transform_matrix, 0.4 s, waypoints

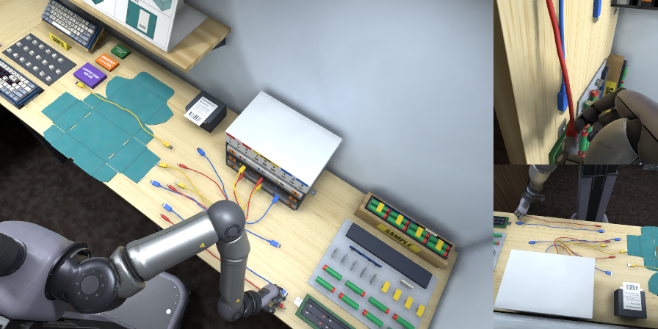R 213 -549 31, -15 -69 -70, 98 -21 0, 1, tips 15 29 90, 15 48 92, 6 37 54, -8 34 49. Base. Camera 81 -431 1130, 44 12 -89, 36 -93 5
matrix: 0.145 0.978 -0.152 0.213 0.689 -0.211 -0.694 -0.549 -0.710 -0.004 -0.704 0.031; gripper: 0.001; thumb: 0.015 0.029 0.090; index: 0.015 0.048 0.092; middle: 0.006 0.037 0.054; ring: -0.008 0.034 0.049
base: 0.000 0.000 0.000

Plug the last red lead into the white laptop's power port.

matrix: -0.076 0.995 0.068 0.271 0.702 0.102 -0.705 -0.503 -0.708 -0.006 -0.706 0.078; gripper: 0.000; thumb: 0.016 0.034 0.088; index: 0.016 0.043 0.090; ring: -0.008 0.035 0.048
base: -0.001 0.000 0.000
